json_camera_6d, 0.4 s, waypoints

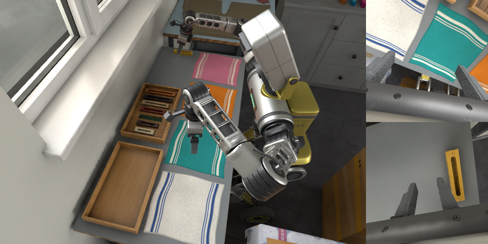R -18 -428 1433, -25 55 79, 24 -76 61, 36. L 38 51 860, 0 62 78, 0 -78 62, 110. Base. Camera 931, 0 -62 -78
{"right": {"position": [-0.018, -0.428, 1.433], "rotation": [-0.937, -0.344, -0.057, 0.242, -0.758, 0.606], "gripper": 0.036}, "left": {"position": [0.038, 0.051, 0.860], "rotation": [-1.000, -0.003, 0.003, 0.004, -0.785, 0.620], "gripper": 0.110}, "base": [0.000, 0.000, 0.000]}

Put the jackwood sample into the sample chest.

{"right": {"position": [0.001, -0.463, 1.483], "rotation": [-0.935, -0.350, -0.054, 0.250, -0.762, 0.598], "gripper": 0.036}, "left": {"position": [0.038, 0.051, 0.860], "rotation": [-1.000, -0.003, 0.003, 0.004, -0.784, 0.620], "gripper": 0.110}, "base": [0.000, 0.000, 0.000]}
